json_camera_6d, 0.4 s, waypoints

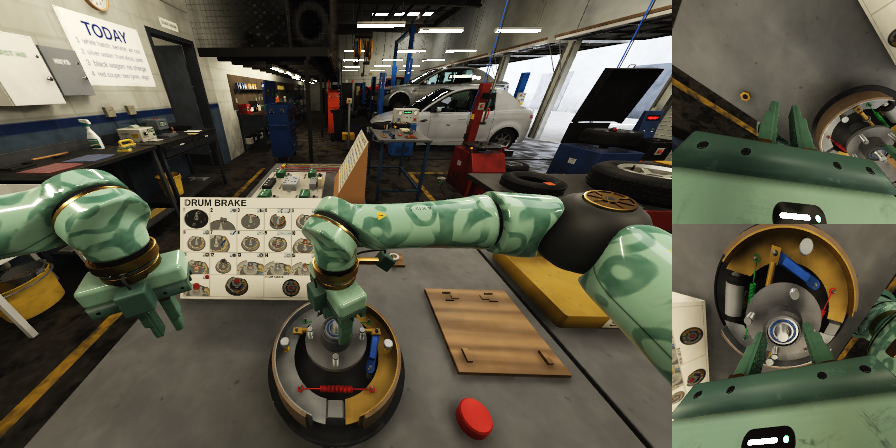R 0 186 417, 0 86 51, 48 45 -75, 51. L -272 163 363, 0 85 52, 89 -24 40, 16. Base. Head 0 31. Camera 1394, 0 -86 -51
{"right": {"position": [0.000, 0.186, 0.417], "rotation": [0.876, -0.251, 0.412, 0.482, 0.448, -0.753], "gripper": 0.051}, "left": {"position": [-0.272, 0.163, 0.363], "rotation": [-0.463, -0.460, 0.757, 0.886, -0.240, 0.396], "gripper": 0.016}, "base": [0.000, 0.000, 0.000], "head": [0.002, 0.534]}

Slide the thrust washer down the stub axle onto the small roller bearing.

{"right": {"position": [0.000, 0.185, 0.417], "rotation": [0.876, -0.250, 0.413, 0.483, 0.448, -0.753], "gripper": 0.048}, "left": {"position": [-0.272, 0.163, 0.363], "rotation": [-0.463, -0.461, 0.757, 0.886, -0.240, 0.396], "gripper": 0.016}, "base": [0.000, 0.000, 0.000], "head": [0.002, 0.534]}
